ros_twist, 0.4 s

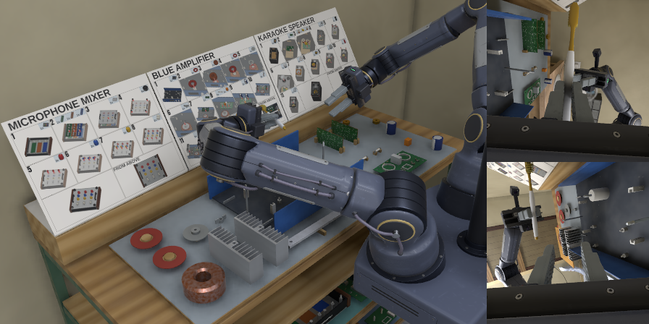R 500 -139 1067, 18 90 -40, -8 -39 -92, 34. L 561 40 1076, 3 -98 -20, -2 -20 98, 10. Base. Camera -377 949 1730, 65 -55 -51, -67 -74 -6

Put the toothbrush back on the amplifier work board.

right_twist: {linear: {x: 0.059, y: 0.160, z: 0.039}, angular: {x: 0.77, y: -0.17, z: -0.14}}
right_gripper: {position: 0.034}
left_twist: {linear: {x: 0.038, y: -0.071, z: 0.020}, angular: {x: -0.41, y: 0.03, z: 0.27}}
left_gripper: {position: 0.000}
cmd_vel: {linear: {x: 0.000, y: 0.000}, angular: {z: 0.000}}
